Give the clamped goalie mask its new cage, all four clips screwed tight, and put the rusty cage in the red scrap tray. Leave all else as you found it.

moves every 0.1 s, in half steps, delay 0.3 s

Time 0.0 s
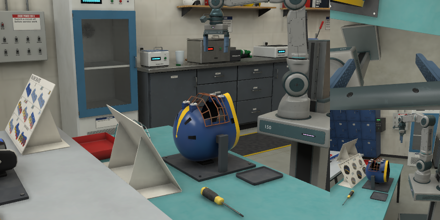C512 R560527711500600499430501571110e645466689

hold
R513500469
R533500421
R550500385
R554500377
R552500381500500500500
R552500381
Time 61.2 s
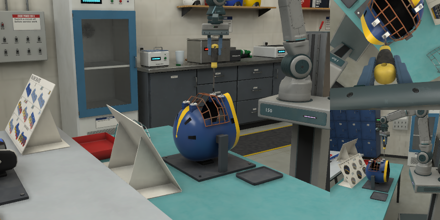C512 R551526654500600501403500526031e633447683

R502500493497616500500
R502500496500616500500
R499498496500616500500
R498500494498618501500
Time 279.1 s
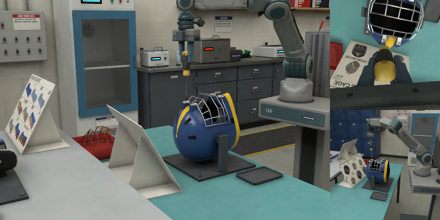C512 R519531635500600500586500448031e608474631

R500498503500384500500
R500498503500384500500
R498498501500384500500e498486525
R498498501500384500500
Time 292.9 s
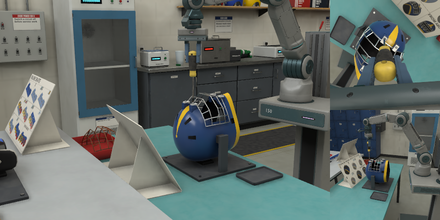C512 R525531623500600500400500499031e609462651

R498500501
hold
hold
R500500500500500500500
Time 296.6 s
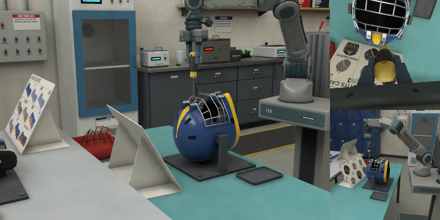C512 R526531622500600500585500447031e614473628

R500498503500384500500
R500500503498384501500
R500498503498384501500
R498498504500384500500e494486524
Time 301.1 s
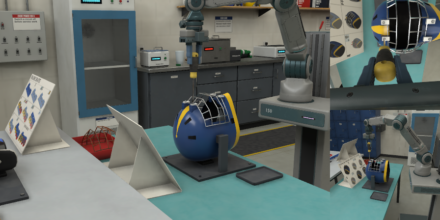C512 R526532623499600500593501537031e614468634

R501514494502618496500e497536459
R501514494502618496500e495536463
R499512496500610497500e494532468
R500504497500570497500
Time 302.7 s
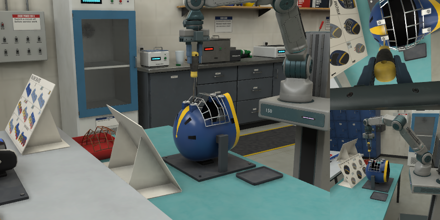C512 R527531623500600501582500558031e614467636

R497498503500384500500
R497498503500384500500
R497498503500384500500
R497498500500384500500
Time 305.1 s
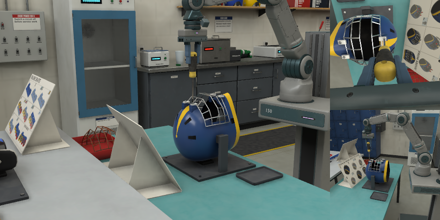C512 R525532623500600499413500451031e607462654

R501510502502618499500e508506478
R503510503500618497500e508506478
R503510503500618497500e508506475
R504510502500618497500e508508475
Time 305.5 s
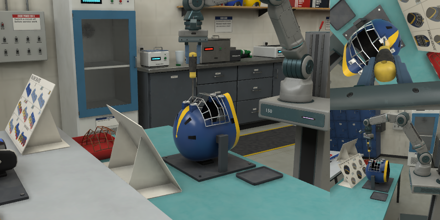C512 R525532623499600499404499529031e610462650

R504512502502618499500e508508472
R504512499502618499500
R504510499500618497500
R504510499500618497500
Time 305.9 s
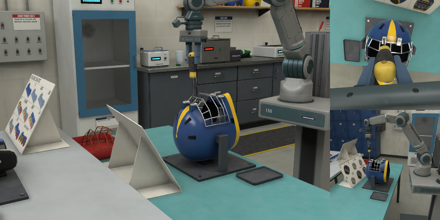C512 R526532624499600499450500587031e612463645

R504510499500618497500
R503510497502618496500e503520463
R503510497502618496500e504524461
R503510495502618496500e502524462
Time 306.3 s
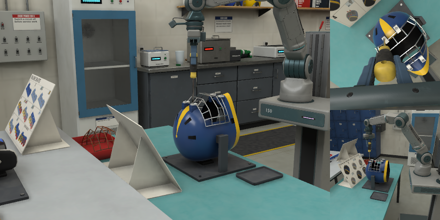C512 R526532624498600499543501590031e614464641

R505512496500618497500e503522463
R502512496500616497500
R502512496502616496500
R501512494502618496500
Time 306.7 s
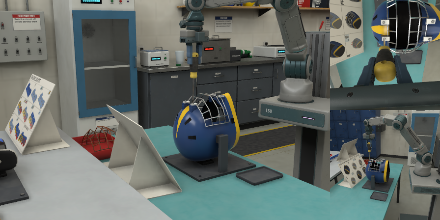C512 R527532623498600500593502537031e615468633

R502512496502618496500
R500512497500618497500e495534463
R500510497499610496500e492536465
R500504497502570496500e492524478
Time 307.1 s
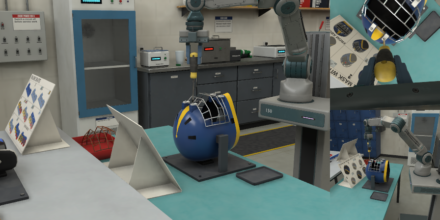C512 R526532622499600500584501445031e615473627

R500496497502520496500
R504494499500462497500
R507494502499418498500
R505496503499398498500
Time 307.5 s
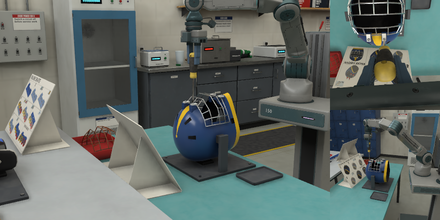C512 R526532622500600501559501419031e615477623

R503498503499394498500
R501498502499394498500e498482525
R501498502500394500500
R501500502500394500500
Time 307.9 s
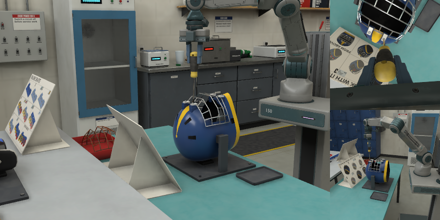C512 R527531622500600500596500471031e615472629

R500498503500394500500
R498498504500394500500
R498498504500394500500
R498500504498394501500
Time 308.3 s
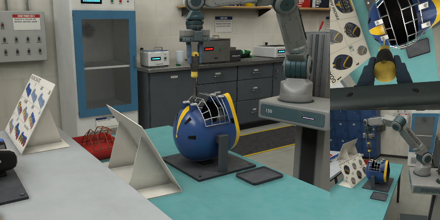C512 R527531623500600500589500546031e614468634

R498500504498394501500e495488522
R498498501500394500500
R497498500500392500500
R496498501500394500500
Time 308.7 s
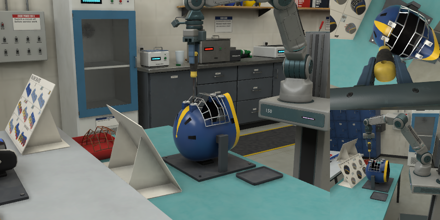C512 R526531624500600500521500598031e613465640

R497498503500402500500
R499500498500436500500
hold
hold
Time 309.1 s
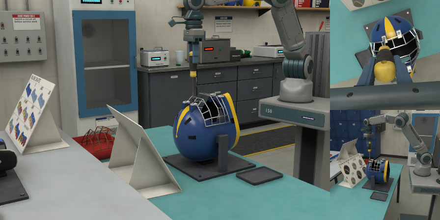C512 R526531624500600500456500590031e611463645

hold
R499500498
R496502498
R497508500
R500514500500506500500
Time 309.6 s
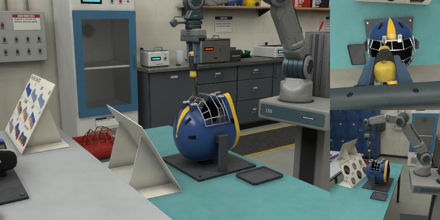C512 R526531623500600500446500584031e611463646

R503512500500544500500
R503512500500586500500
R502512499502608499500e510512468
R502512499502612499500e509516464
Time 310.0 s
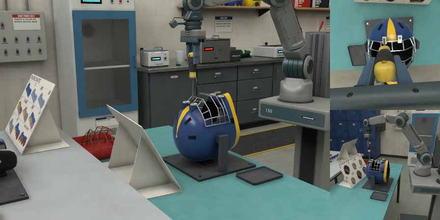C512 R526532624499600499465500594031e611463645

R503512497502612499500
R503512497502614499500
R503512497500614497500
R503514497500612497500
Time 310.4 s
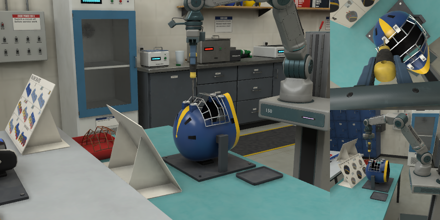C512 R526532623499600500535500594031e613465639

R503514497502612499500e505522462
R502512496500614497500e504526461
R502512496500614497500e501526463
R502512496500608497500e500526466
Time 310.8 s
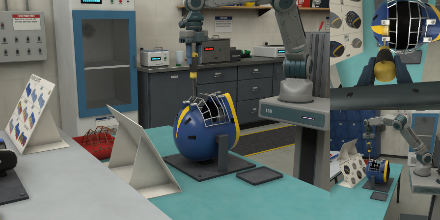C512 R526532623499600500596501529031e615468634

R502512496500584497500e498522473
R500512497500558497500
R500500500500488500500
R500500500
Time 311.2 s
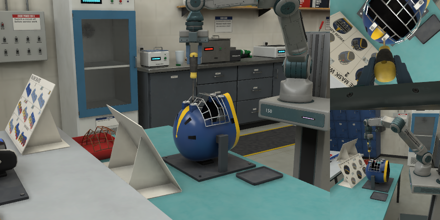C512 R526532622499600500595501469031e615473627

hold
hold
hold
R500500500500500500506
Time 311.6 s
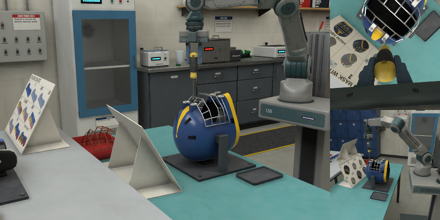C512 R526532622499600500597501474031e615472628

R500496500
R500490500
R502482496
R508480472497494500500
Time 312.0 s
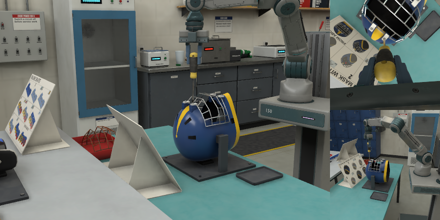C512 R526532622499600500597501474032e615472628

R515486443495488497500
R520512424493482495500
R522542414492478496500
R526570397489474496500e507528465
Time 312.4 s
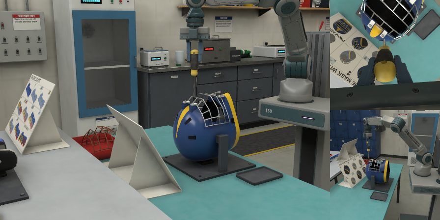C512 R528529617500600498598500478032e616472628

R532588385488472495500
R532594385489472496500
R528586396489472496500
R526582403487472497500
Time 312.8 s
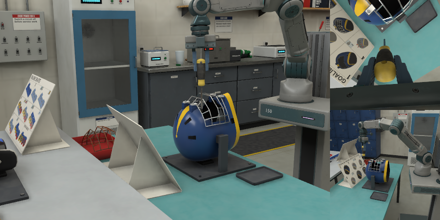C512 R533542595504600492600495496032e616477621

R524582404487474497500
R526582403487476497500
R526580403486476499500
R526582403486474499500e487560466
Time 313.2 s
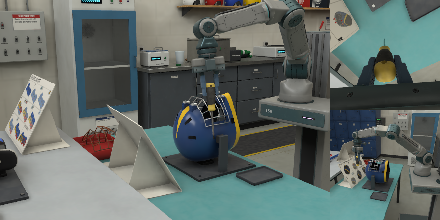C512 R539561574509598485598493517032e615486614

R524582404486474499500e485568466
R526582403487476500500
R524580404486476502500
R524580410486476502500
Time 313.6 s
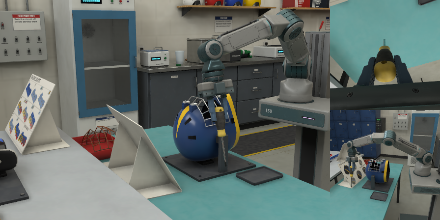C512 R546581550515596478593495537032e612499607

R519578419487480500500
R512570449490488501500
R503560479
R499540496
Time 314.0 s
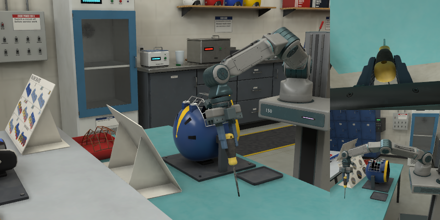C512 R550596534518594473586498551032e607516603

R496526501
R490518513
R483520530
R473528543501500502500
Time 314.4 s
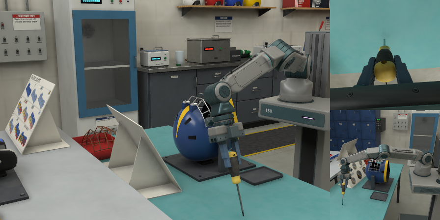C512 R551606531518594471585500552032e605523602

R470538548
R467550551504498502500e484520506
R467556551
R472562547
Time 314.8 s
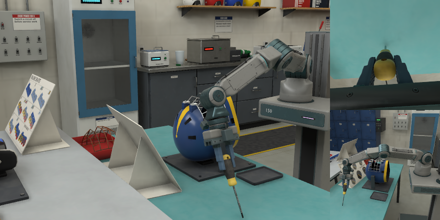C512 R546611539518594470585500552032e602522604

R473564543504500502500
R478568536
R482566528
R485560523
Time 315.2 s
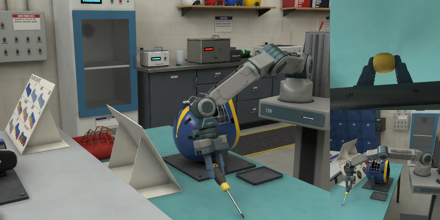C512 R540624549518594472585500553032e597528606

R488554517
R493546511503500503500
R495542507
R497524503
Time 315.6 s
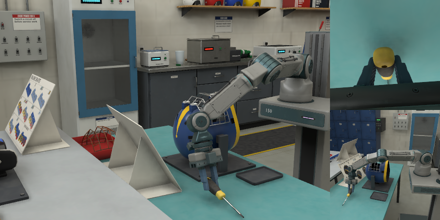C512 R536636554518594472585500553032e593537608

hold
R498500501
hold
R498502501502502499510
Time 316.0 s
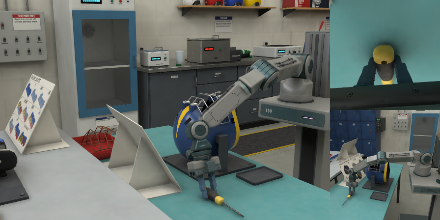C512 R536642555517595473585500553032e592541608

R498502501502502499508
R500500500501500502500
hold
R500496500500500500506
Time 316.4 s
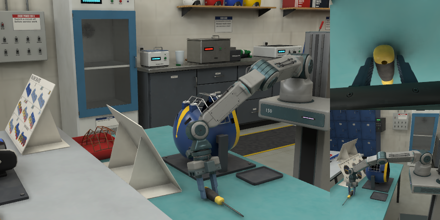C512 R536642555517595474585499553039e592542609

R498482504
R497458505
R497420505e518438493
R495390509500500500535e522418495
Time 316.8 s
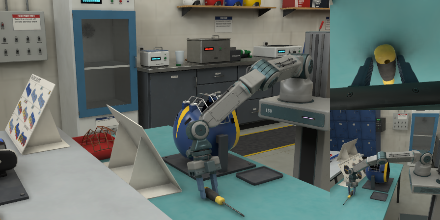C512 R536640556517595474585499553046e592540608

R495370512e521408501
R493374516
R495420512
hold
